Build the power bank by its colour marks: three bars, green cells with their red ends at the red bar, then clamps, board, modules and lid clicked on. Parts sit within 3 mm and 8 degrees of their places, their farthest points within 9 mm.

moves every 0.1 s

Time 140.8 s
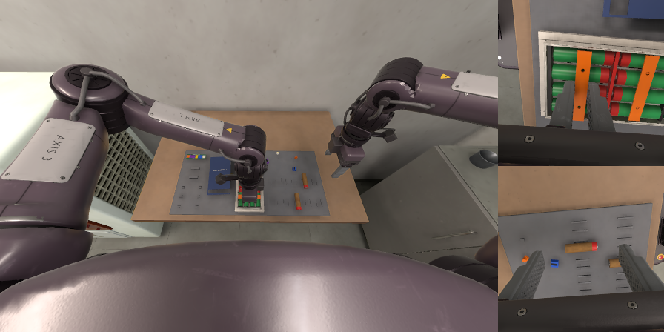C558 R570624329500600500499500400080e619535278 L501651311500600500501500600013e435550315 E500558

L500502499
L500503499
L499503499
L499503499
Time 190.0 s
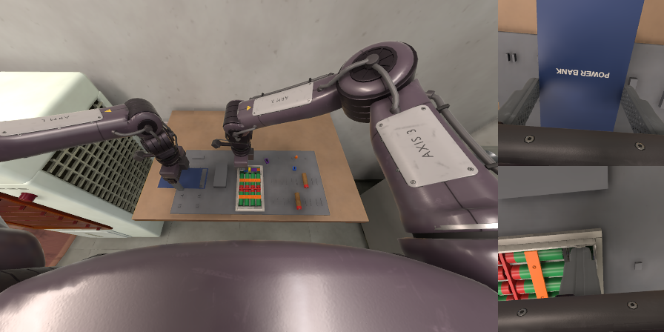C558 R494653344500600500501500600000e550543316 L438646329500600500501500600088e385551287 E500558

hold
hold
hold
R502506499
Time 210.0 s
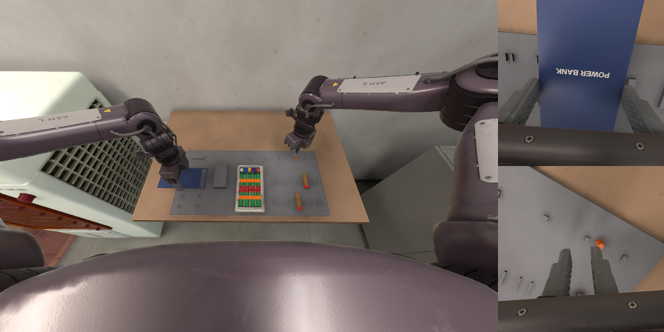C558 R550647359499600500582500557020e590541307 L438646328500600500501500600088e384550285 E500558

R522506507500491499500e505510499
R511508503500495499500e502513501
R503509500
R501505499
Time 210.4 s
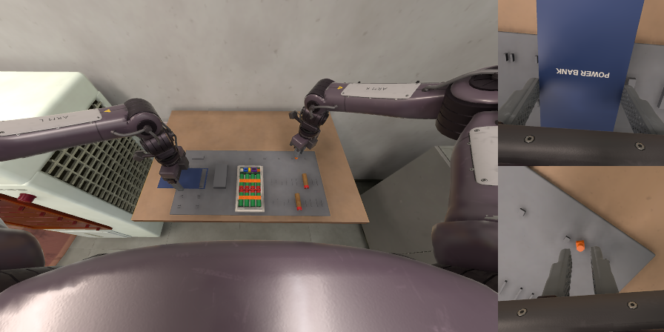C558 R554651360500600500579500562020e592545306 L438646328500600500501500600088e385550285 E500558

hold
hold
R500505498500499500500
R500511498
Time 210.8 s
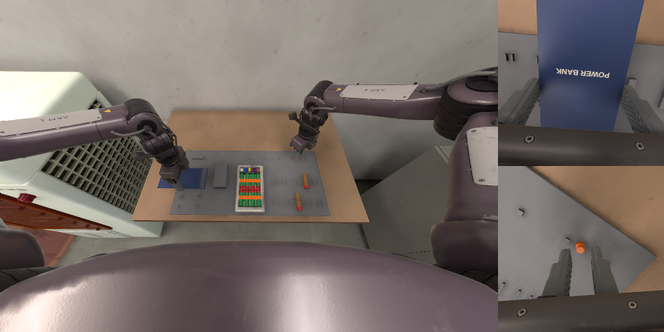C558 R554653360500600500578500562020e592546306 L438646328500600500501500600088e385550285 E500558

R500511499
R500508499500499500500
hold
hold
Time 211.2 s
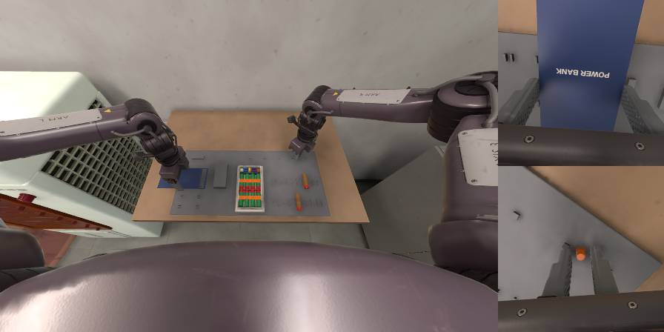C558 R554656360500600500578500563020e591548307 L438646328500600500501500600088e385550285 E500558

R500499499501500501480
hold
R500500499500500500500
hold
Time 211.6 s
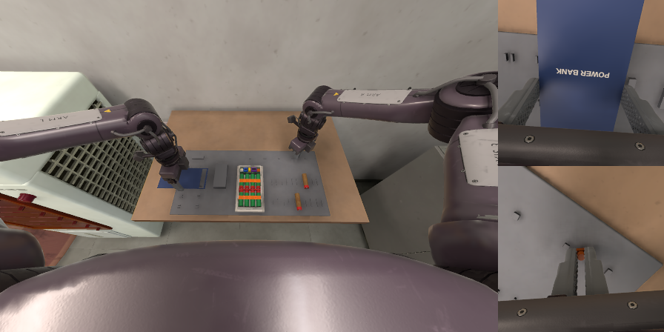C558 R554656360500600500578500563007e591548307 L438646328500600500501500600088e384550285 E500558

hold
hold
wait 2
R501493498
R500486498
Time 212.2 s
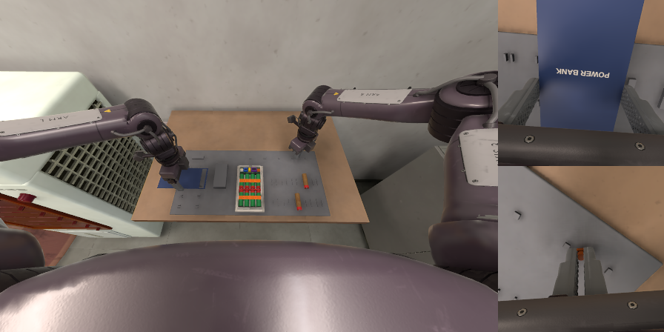C558 R554655360500600500578500563006e592548307 L438646328500600500501500600088e385550285 E500558

R496480497500502500500
R490478494500505500500
R480483491500510500500
R470492486500514500500
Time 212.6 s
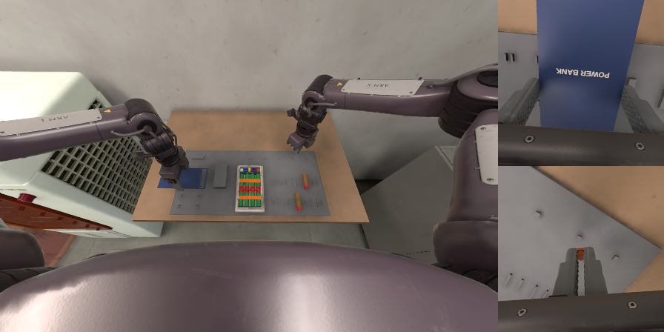C558 R549647358500600501583500556006e592544306 L438646328500600500501500600088e384550285 E500558

R462498483500517500500
R457500481500519500500
R457500481500520500500
R458499481500520500500
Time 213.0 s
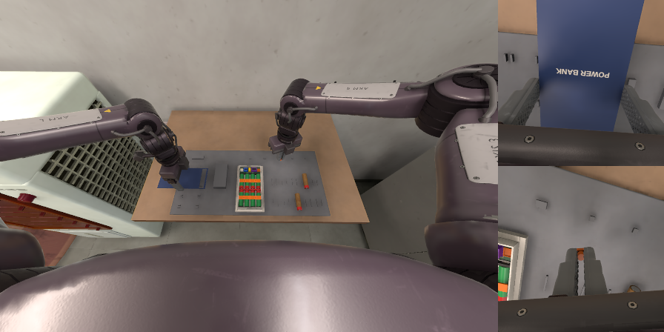C558 R531647350500600501595500531006e585547309 L438646328500600500501500600088e385550285 E500558

R459499482500519500500
R461500482499518500500
R469501486500515501500
R478503489500511501500
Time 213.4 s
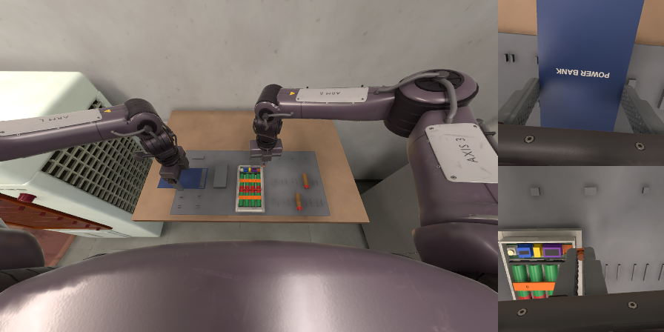C558 R514647344500600500600500505006e576551313 L438646328500600500501500600088e385550285 E500558

R489506494e489502503
R498508497500502500500e493502502
R501505499
hold
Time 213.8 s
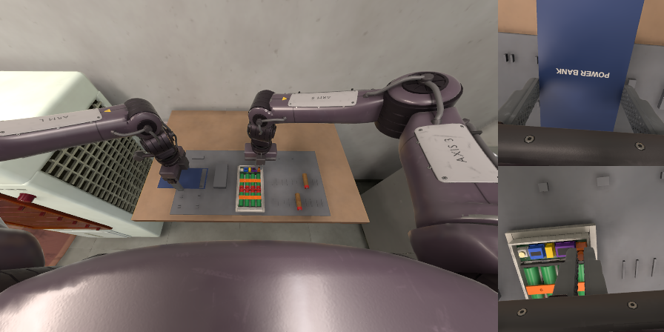C558 R511650342500600500600500499006e573552314 L438646328500600500501500600088e385550285 E500558

hold
hold
R501501499
R501504499
R501504499
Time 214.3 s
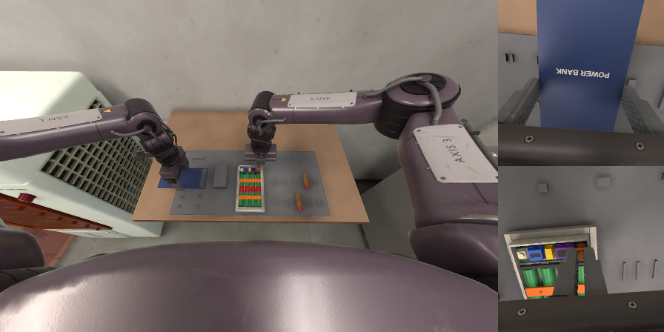C558 R511651342500600500600500499006e573553314 L438646328500600500501500600088e385550285 E500558

R501503499
R501502499
R501502499500500500510
R501501499500500500506
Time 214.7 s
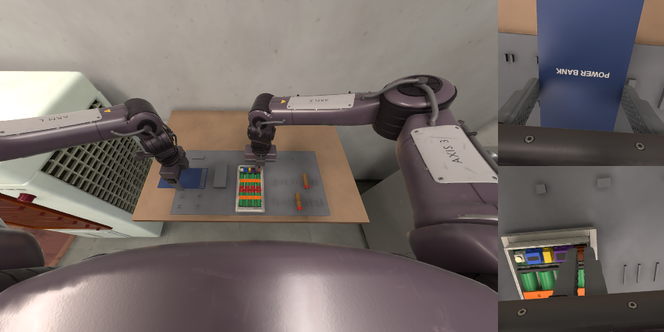C558 R511652342500600500600500499006e572553314 L438646328500600500501500600088e385550285 E500558

hold
hold
hold
hold
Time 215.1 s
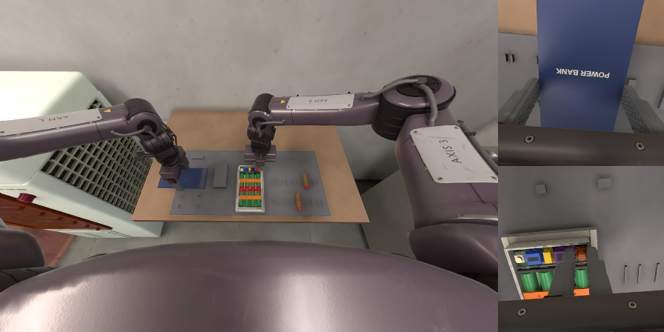C558 R511652342500600500600500499012e572553314 L438646328500600500501500600088e385550285 E500558

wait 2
R501496498
R501493498
R500494499
R499498499
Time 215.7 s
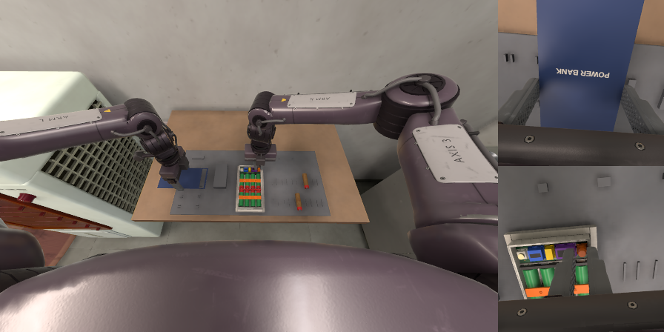C558 R511650342500600500600500499012e573553314 L438646328500600500501500600088e385550285 E500558

hold
hold
R501499498500500500488
hold
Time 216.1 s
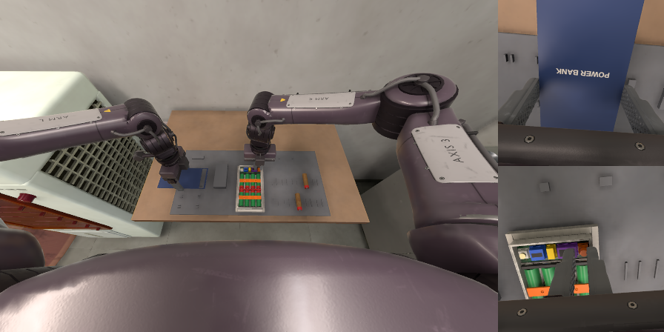C558 R510650342500600500600500499012e572553314 L438646328500600500501500600088e385550285 E500558

hold
hold
R501500499
R501502499
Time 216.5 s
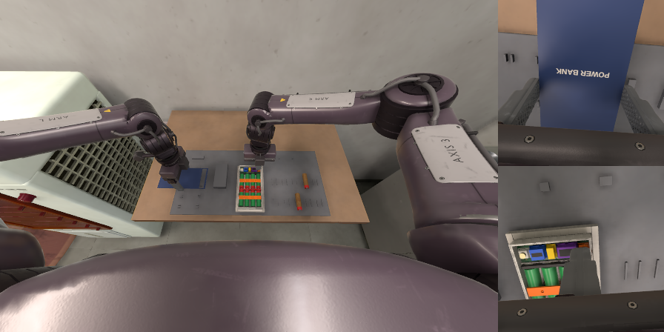C558 R510650342500600500600500499000e572553314 L438646328500600500501500600088e385550285 E500558

R501504499
R501503499
hold
hold
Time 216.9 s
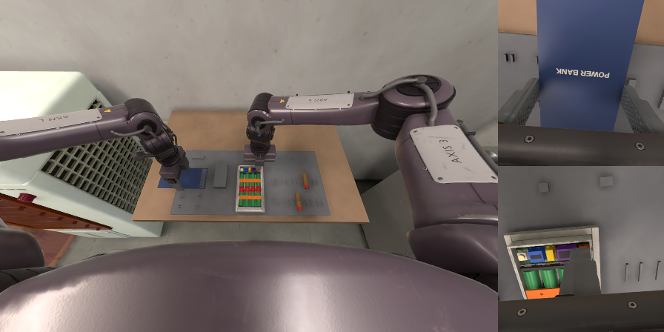C558 R510651342500600500600500499000e572553314 L438646328500600500501500600088e385550285 E500558

R501505499
R501509499
R501513499
R501516499
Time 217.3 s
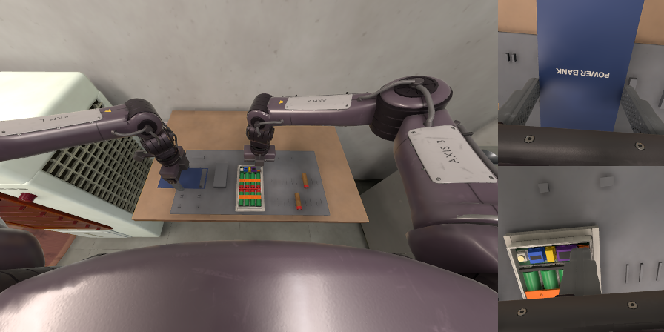C558 R510652344500600501600500499000e571554315 L438646329500600500501500600088e385551287 E500558

R501516499500500500500
hold
hold
hold
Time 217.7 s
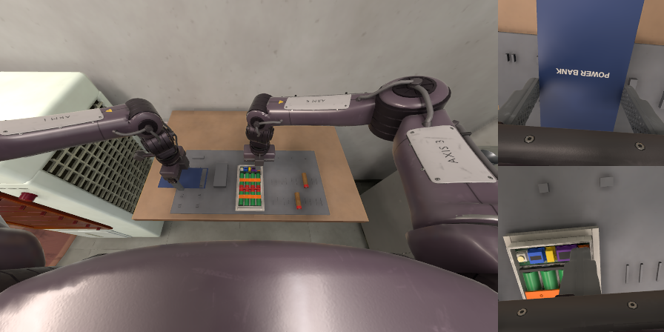C558 R510652344501600501600499499000e571554316 L438646329500600500501500600088e385551287 E500558

R501506498
R501498498 L502499501500499500500
R501493499 L507498499500495500500
R502489498500500501540 L516498496500490500500
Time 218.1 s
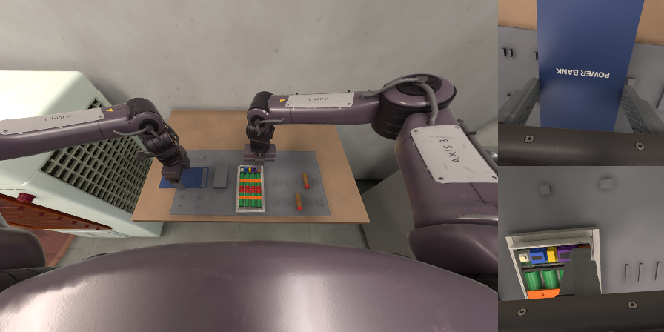C558 R510650342500600500600500499000e572553313 L440646328500600500496500600088e386550285 E500558

R506482496500500501540e505485498 L529498495500481500500
R511476495501500500540e508476497 L541498495500472500500e522501526
R519471495501500500540e515474495 L548499495500467501500e533493530
R526468494500500500540e522469490 L551499496500465501500e536494533
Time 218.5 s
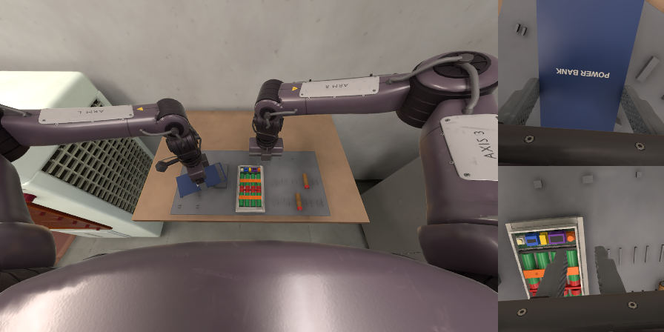C558 R516639341500600501600500499036e577544312 L458646327500600500454500589088e395550296 E500558

R534468492499500500540e528472486 L553501495500463500500e541497529
R538467491499500500537e533478482 L554499496501461500500e542500527
R540472490e533479479 L553499496501462500500e545499524
R541478490e530480477 L551499495500463500500e545500521
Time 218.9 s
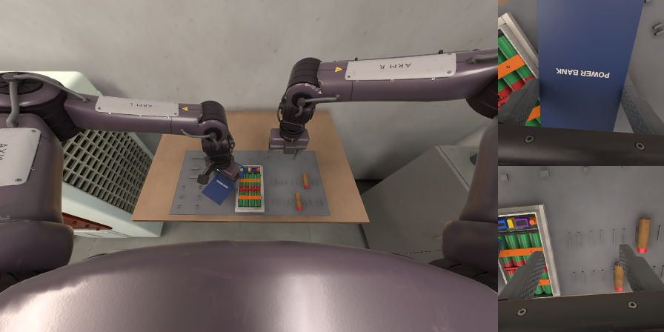C558 R533626337500600500600500499081e591532304 L481646325499600500413500549088e413549308 E500558

R540486490e529488478 L549499495500464500500e543506516
R539493490e530497478 L545500495500467499500e539511512
R540497491e528501478 L535504497501474499500e531515507
R539499491 L524508498500482500500e520528503
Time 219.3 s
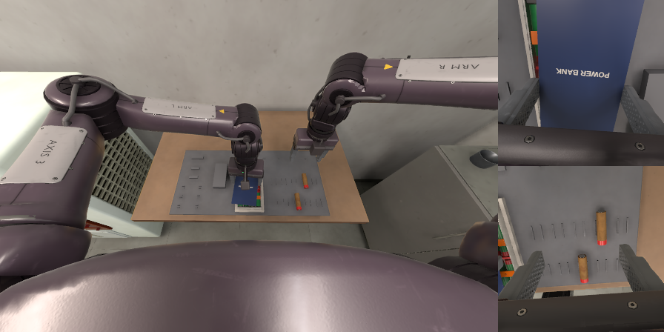C558 R550623334500600500600500499081e605529293 L499647324500600500400500507088e429553314 E500558

R538499491 L511510498500490500500e509527500
R536499490 L502511499
R531499491 L499506499
R525500493
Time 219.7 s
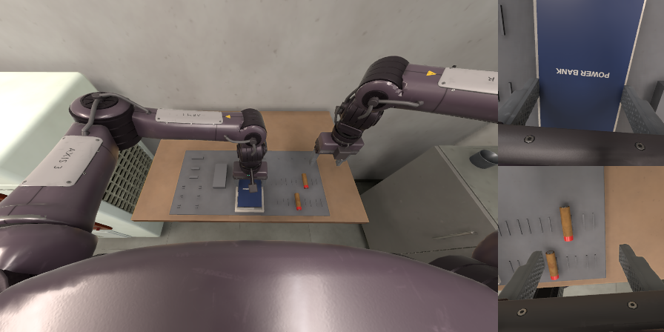C558 R566623330500600500600500499081e616532282 L501651324500600500400500501088e432561314 E500558

R518499495
R510499497
R504500499
R500499499
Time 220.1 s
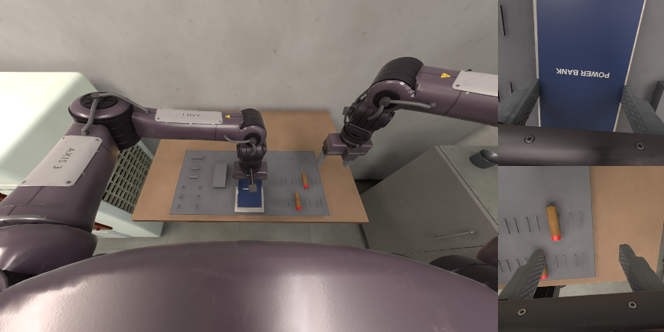C558 R570623329500600500600500499081e619534278 L501651324500600500400500501088e432561314 E500558

hold
hold
hold
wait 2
R498499499
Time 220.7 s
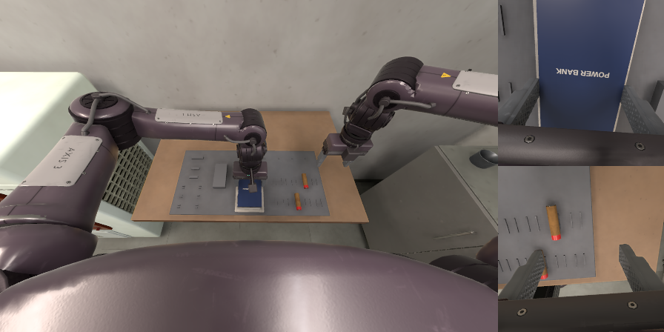C558 R570623329500600500600500499081e619534278 L501651324500600500400500501088e432561314 E500558

hold
R498499499
hold
hold
L499501499
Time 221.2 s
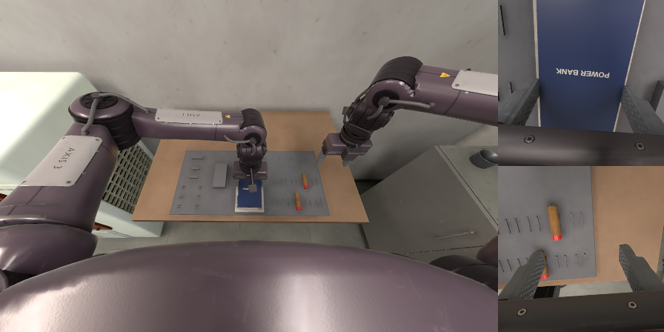C558 R570623329500600500600500499081e618533278 L501651324500600500400500501088e432561314 E500558

L499502499
L499502499
L499502499
hold
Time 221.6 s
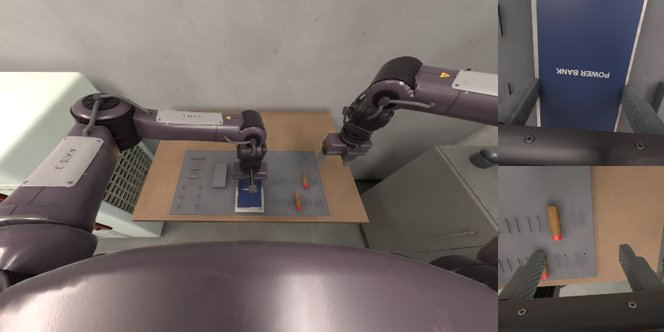C558 R570623329500600500600500499081e618533278 L501652324500600500400500501088e432562314 E500558

L499500499500499499510
L499500499500499500505
L499500499500500500500
hold
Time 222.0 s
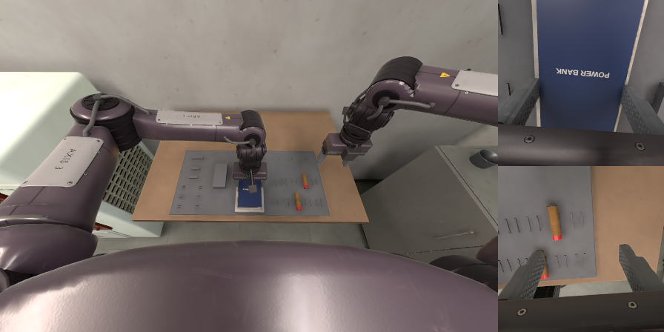C558 R570623329500600500600500499081e618533278 L501652324500600500400500500091e432562314 E500558

hold
hold
hold
hold
hold
